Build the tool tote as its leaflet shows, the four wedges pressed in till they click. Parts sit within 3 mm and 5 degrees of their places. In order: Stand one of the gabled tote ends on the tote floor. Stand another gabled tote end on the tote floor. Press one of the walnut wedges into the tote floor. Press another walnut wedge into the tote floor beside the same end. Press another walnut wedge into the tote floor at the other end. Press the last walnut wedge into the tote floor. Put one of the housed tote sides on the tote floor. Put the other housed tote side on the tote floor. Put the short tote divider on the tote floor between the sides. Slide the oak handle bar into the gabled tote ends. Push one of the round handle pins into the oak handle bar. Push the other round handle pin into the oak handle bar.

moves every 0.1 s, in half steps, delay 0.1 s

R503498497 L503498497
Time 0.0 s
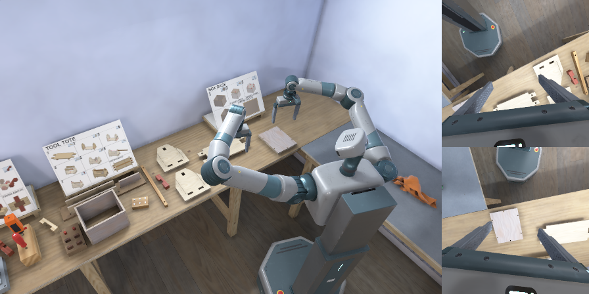C546 R602804603500600500403500475128e685748587 L523793521500600500403500474128e501732439

R503494497 L504494499
R503484497e496488501 L504482499e499484504
R502468500e496472501 L502466500e499468504
R502450500e496454501 L502450498e499452504
R504436499e494444499 L503436497e501442504
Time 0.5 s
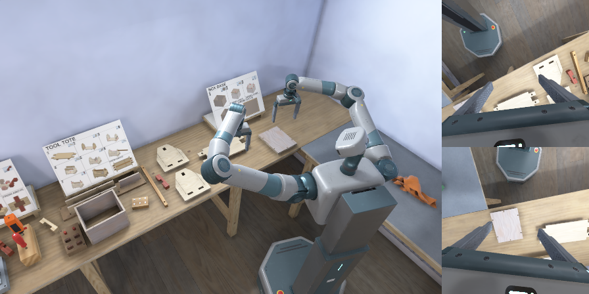C546 R602800603500600500403500475128e685744587 L523788521500600500403500474128e501728439

R503430497e493440497 L503430497e503438503
R503430497e493442497 L503430497e503438503
R503438497e494446499 L503438497e501440504
R504440499e496446499 L502440498e501442504
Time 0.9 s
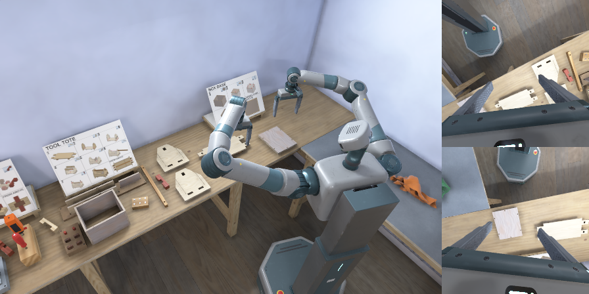C546 R602790603500600500403500475128e684736587 L523779521500600500403500474128e502721439

R502446500e496448501 L502446500e499444504
R504442499e496446499 L502442500e499444504
R503444497e496448501 L503444497e499444504
R503444497e496448501 L503444497e499444504
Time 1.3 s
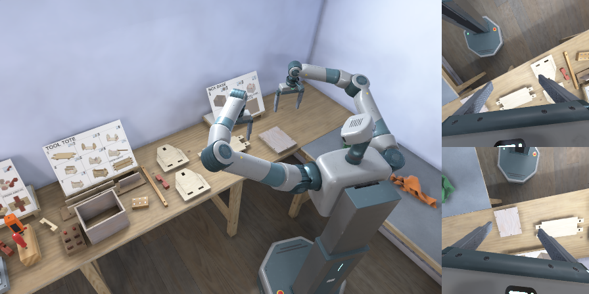C546 R602781603500600500403500475128e684727587 L522769521500600500403500474128e502711439

R503446497e496450501 L503446497e497446505
R503456497e497452503 L503456497e495450505
R503470497 L504470499e495466505
hold
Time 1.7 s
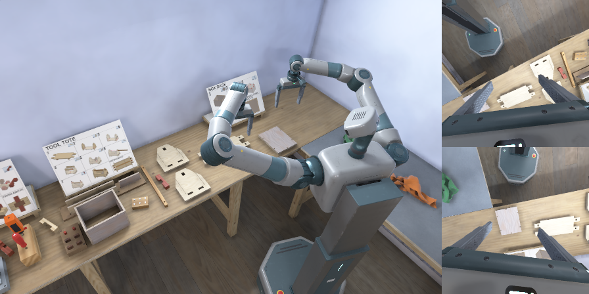C546 R602772603500600500403500475128e685717587 L523761521500600500403500474128e501701439

hold
R502496500
hold
hold
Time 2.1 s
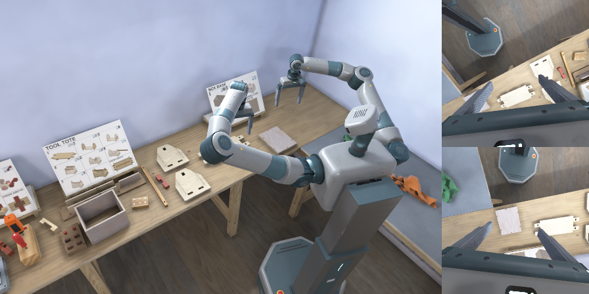C546 R602772603500600500403500475128e685716587 L523761521500600500403500474128e501700439

hold
hold
B501505503
B503513507
B506523512
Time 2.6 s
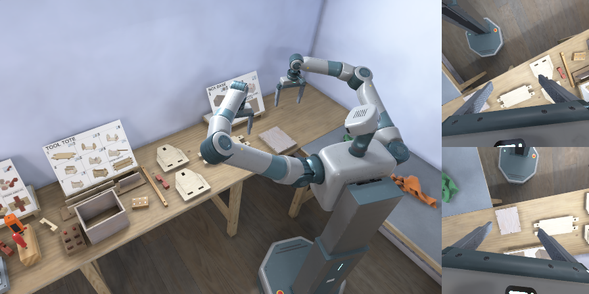C546 R599772603500600500404500474128e681716587 L521760520500600500404500474128e499700438

B508532517
B510540522
B511547526
B512553530
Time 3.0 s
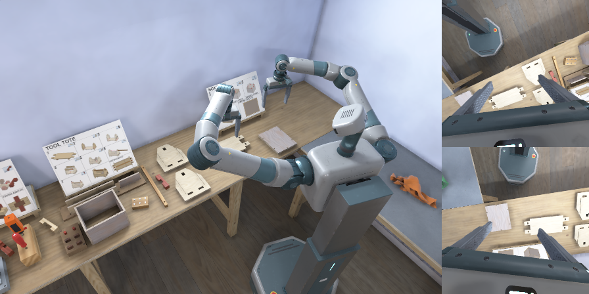C546 R578772600500600500405500469128e665716588 L504760514500600500405500469128e489700432

B513558532
B513562534
B514564536
B514565537
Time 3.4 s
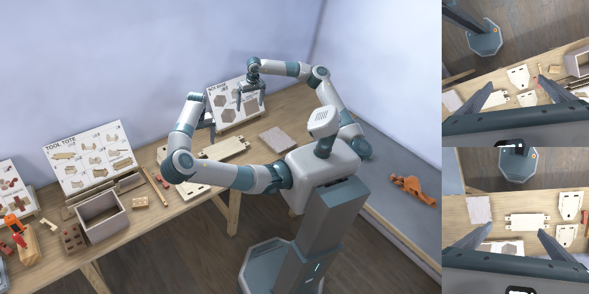C546 R535772589500600500409500459128e619716586 L470761495500600500409500459128e463701410

B515565536
L506496499 B514563534
B513559533
B512555531
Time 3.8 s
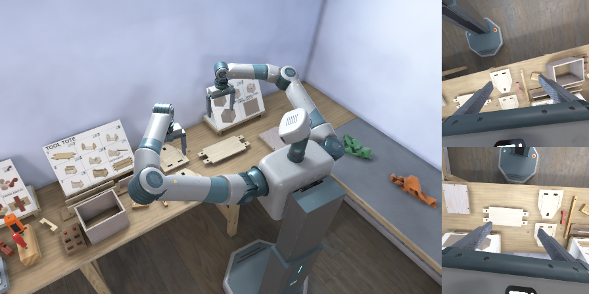C546 R500772577501600500413500451128e589716582 L444761478500600500413500451128e447700395

B511549528
B510542523
B508534519
B506526514
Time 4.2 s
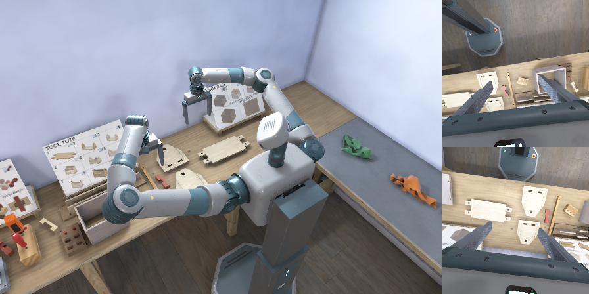C546 R471772563501600500417501445128e559716576 L423761460500600500417500445128e432700378

B504517510
R508498500
hold
hold
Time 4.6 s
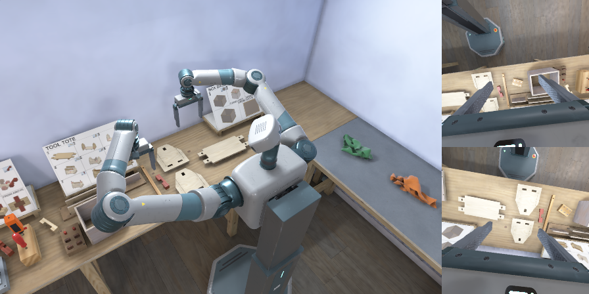C546 R463772559501600500418501443128e547716573 L417761455500600500418500443128e426700371

hold
hold
hold
hold
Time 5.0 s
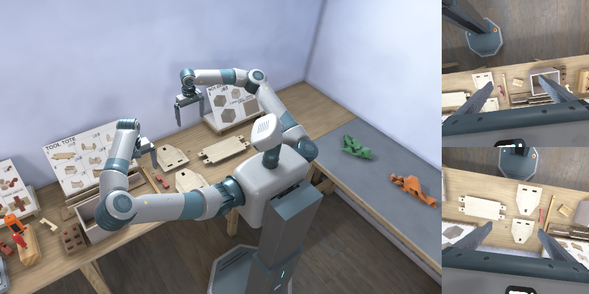C546 R463772559500600500418500443128e547716573 L417761455500600500418500443128e426701371

hold
hold
hold
hold
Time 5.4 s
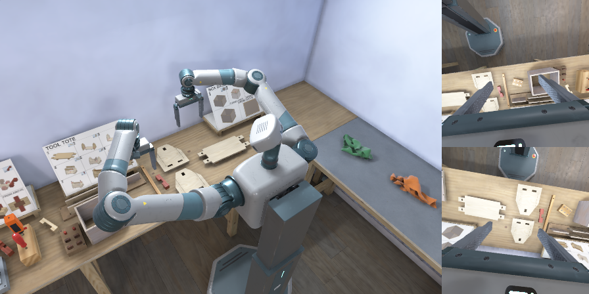C546 R463772559500600500418500443128e547716573 L418760455500600500418500443128e426700371

hold
hold
R518504506485512505460 L491522488508486490460
R532508515468526511460 L479546478517472478460
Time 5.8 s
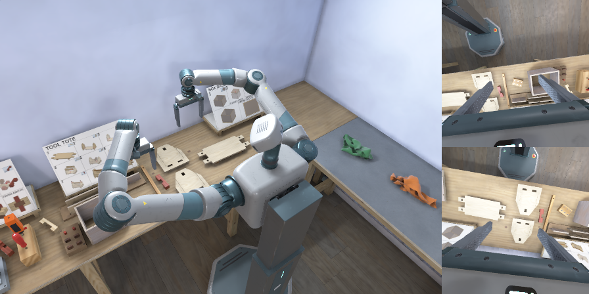C546 R463772559500600500418500443128e547716573 L417761455500600500418500443128e426700371

R545512525455538516460 L469568470524460468460
R547510526445544519460 L473588488524458460460
R549504528438550518468 L485610514522460454460
R549496528437554518500 L499618541518464451475e456648498
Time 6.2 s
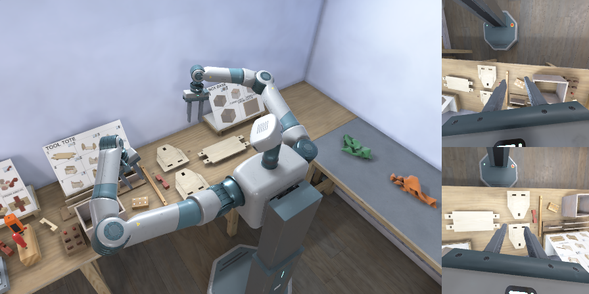C546 R470774563487595472408478468044e563726585 L412774452520596517437526427039e418729361

R545488527444548515500 L512604553513472456500e465608516
R538484522453540511500 L518578551507480466500e470584523
R533482517461532509500 L520562545504486474500e467614534
R525482513463530508500 L518556543505488476500
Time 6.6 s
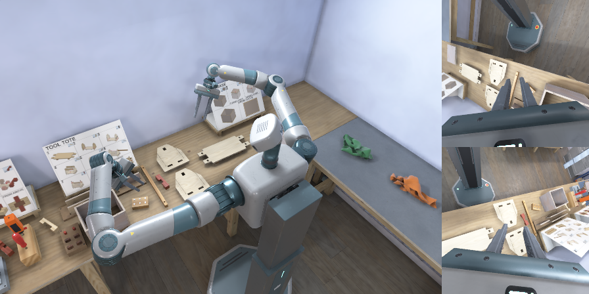C546 R477772568470582452406466500044e580736593 L414790462538589526455543421025e412746364

R524480515462532506500 L521556549505490476500
R528474522457538508500 L531558563502492475500
R534464531450542507500 L542556579498494474500
R538458541443548509500e599552512 L557554596494496475500
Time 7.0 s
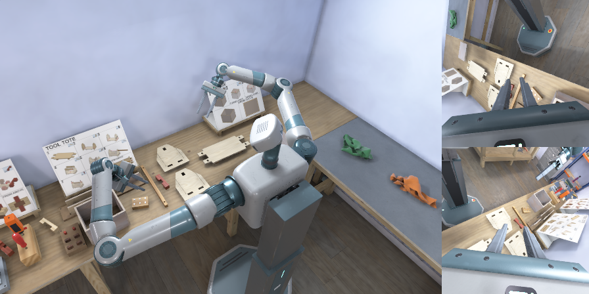C546 R480769570458571443409465523044e588741595 L416798469548582530465549420025e409765370

R543442552430556510500e609552508 L572548617488502476500
R546430566420562510500 L586540634483506481500
R549420579412566508500 L596530644475510491500e476594721
R550418593407566507500e620554487 L601516647468510505500e483560742
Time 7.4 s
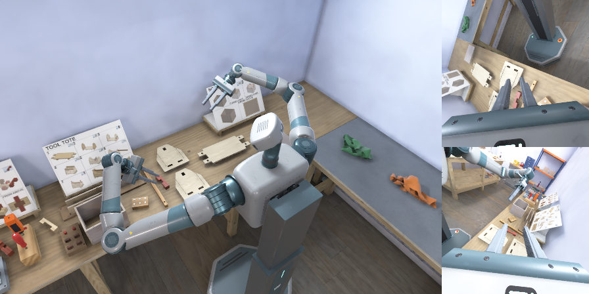C546 R486760579436544437425478562044e606749596 L428807488559577524471548417025e404787392

R553414605405566507500 L600504643458508524500e494520762
R554416613405562507500 L589492632452502540500
R554424613410556508500 L563486605451494554500e510430725
R552436613415552507500 L534484578453484562500e507388677
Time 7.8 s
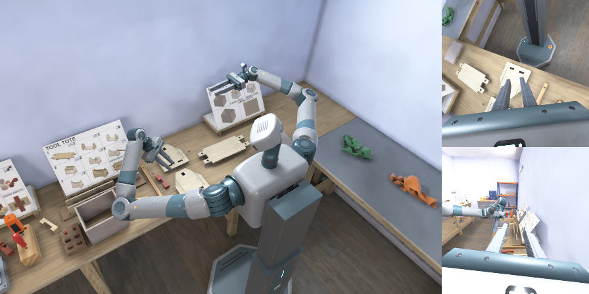C546 R494747596413511451453517587044e626757594 L443808512550587501463522410025e403793433

R554444619413550507500 L511486547467484553500e503390614
R558448630410550508500 L499490521481488533500e501426559
R565460643404552510500
R571472652400552512500
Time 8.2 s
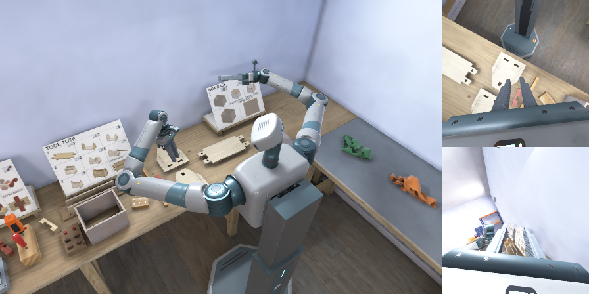C546 R504738617403489478476558578044e640760589 L446806520525596486468494405025e404777456

R579490657398552513500
R586508655399550515500 L502500498502500500500
R572514619421538512500
R545512570 L502498498
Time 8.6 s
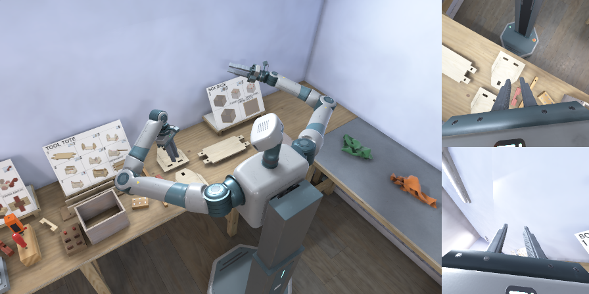C546 R517736643403480516488592538044e650762584 L446806520524596486468495405025e403776456

R516502525482510502500
hold
R497496497500502500500
hold
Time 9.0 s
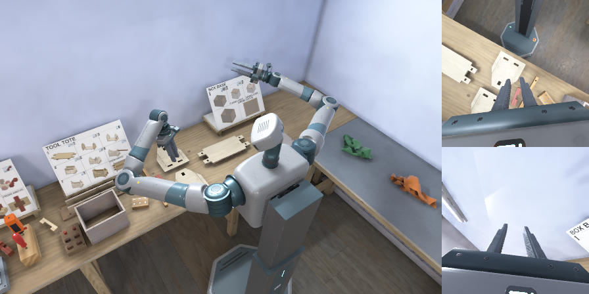C546 R520738649405481525488596526044e653761583 L446806520524596487468495405025e403776456

hold
hold
hold
hold
R498496492
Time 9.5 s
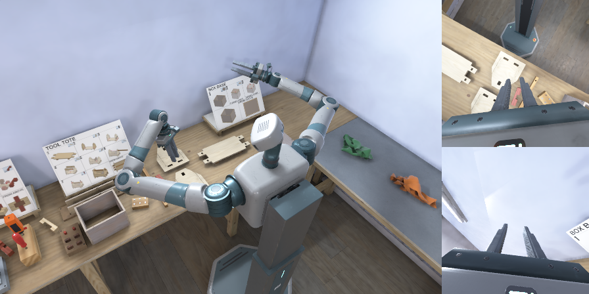C546 R520738649405481525488596527044e654762583 L446806520524596487468495405025e403776456

R498494492 L501498494
R498494492
hold
L499498496
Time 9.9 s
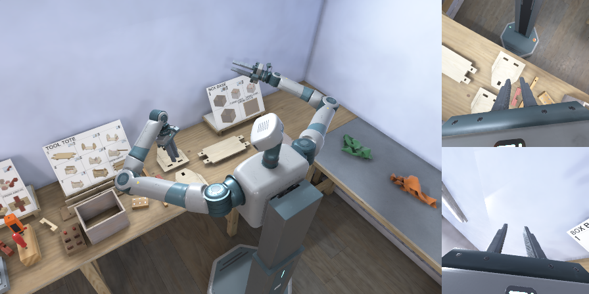C546 R520737648405481525488596527044e654762583 L446806520524596487468495405025e403776456

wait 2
R532516542466516506500 L472494504490478529500e498446519
R565538588435530513500 L445488508482456555500e497386531
R599564619407544517500 L416480511480430574500
R612584622400548521500 L403476508488416574500e501336514
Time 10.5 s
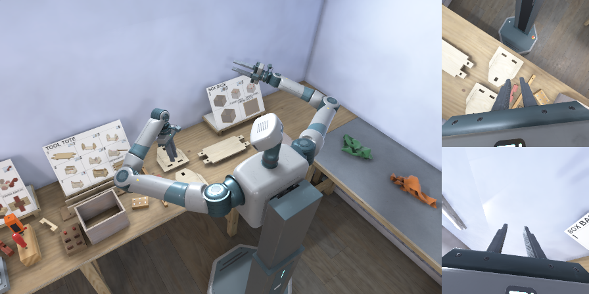C546 R523739654407483534487598514044e656761582 L442806521514598484478487403025e403769458

R615600607398550521500 L402480512505406567500e500354492
R611614590397550523500 L415488523522406550500e501384485
R607628564396550521500 L480510556536418514500
R602642543396548521500 L547534592547442481500
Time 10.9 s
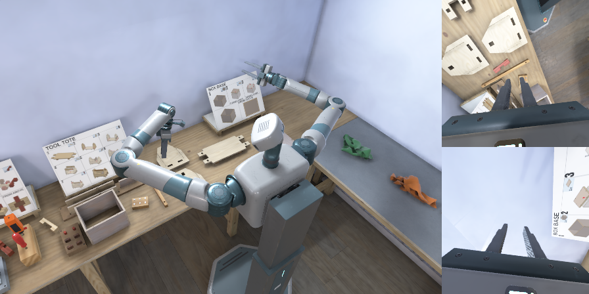C546 R542754673422500562471589464044e662758578 L427803524485597481533487406025e403746458

R591650514396546520500 L562570611545468473500
R583658487393542518500 L540600612537486483500
R565656450391536517500 L507622603526496498500
R549650419389532515500e505492497 L490632592522500507500e518578543
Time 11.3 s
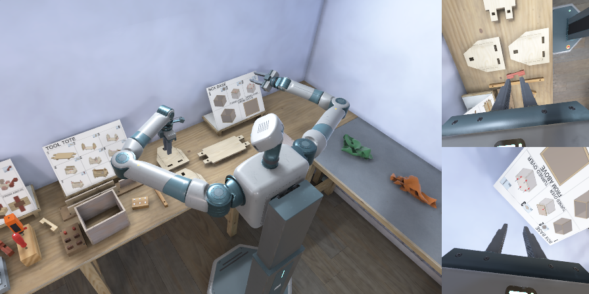C546 R558779678438532571448551431044e665757575 L433812539495600501556503417025e403752460

R529636383388524513500e502492498 L485636579518502508500e519574537
R514618353386518512500e500494500 L486636563516502509500e520574534
R497592322386510512500e498498502 L489634543e517574523
R486562300384502512500e495500503 L493632524507502505500e519578518
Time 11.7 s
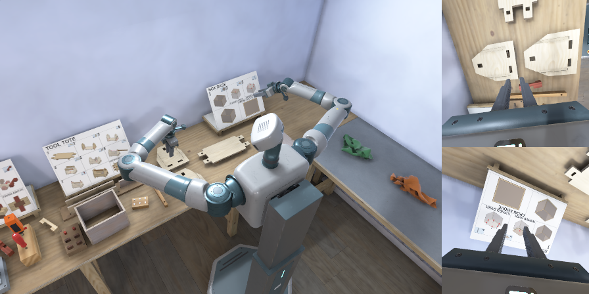C546 R565803663444566549433498425044e668756574 L431834554492599511556514418025e406763467

R478526284386492513500 L498632511e517574511
R474490276387486515500 L500626502e515570505
R478454277393478516500 L502604498
R484430294401474514500 L501574496
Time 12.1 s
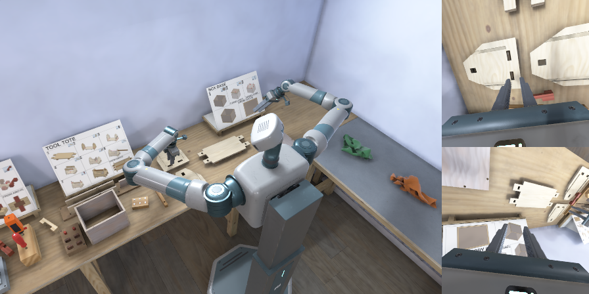C546 R562810625437577494437444446044e669756573 L430858557490599513556517419025e409777469

R492438354431478512500 L500540498
R496460421461486507500
hold
R498494492
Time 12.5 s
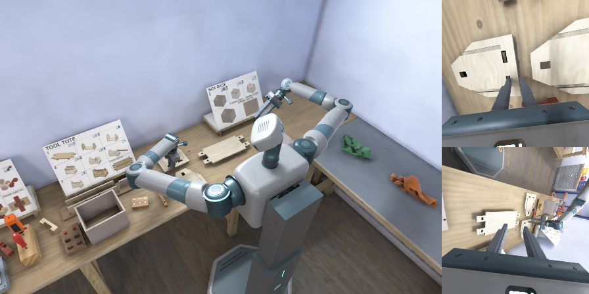C546 R560802603435565460445424465044e668757573 L430865557490599514555517418025e410780469

hold
L501498496
hold
hold
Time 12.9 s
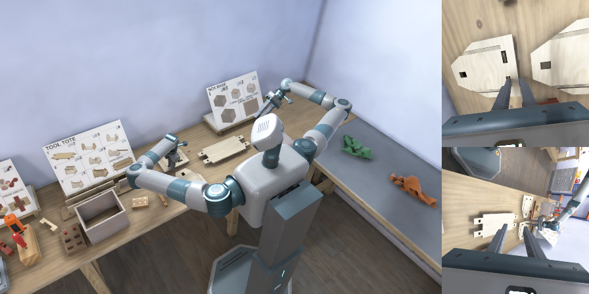C546 R560801603435564459446423466044e668757573 L430865557490599514555517418025e410780469

L500504498
L498508498
L498512498
L498510498
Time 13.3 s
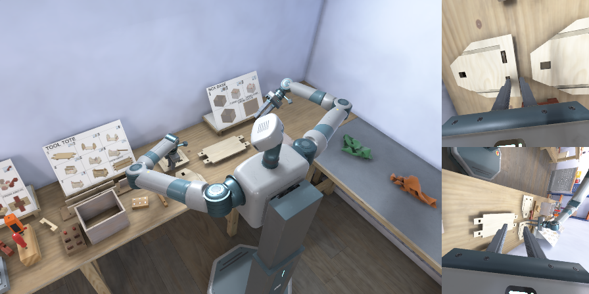C546 R560801603435564459446423466044e668757573 L430866557490599514555517418025e410781469

L496506501
L497502505
L497502505500500498500
L498506502495500497500
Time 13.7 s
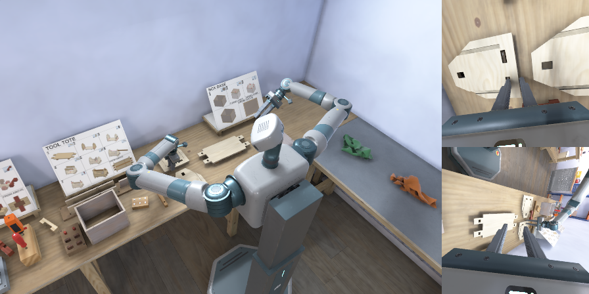C546 R560802603435564459446423466044e668757573 L430867558490599514555517418025e410782469

L498510500488500492500
L498512498483500487500
L498510498480500486500
L498508498483500487500
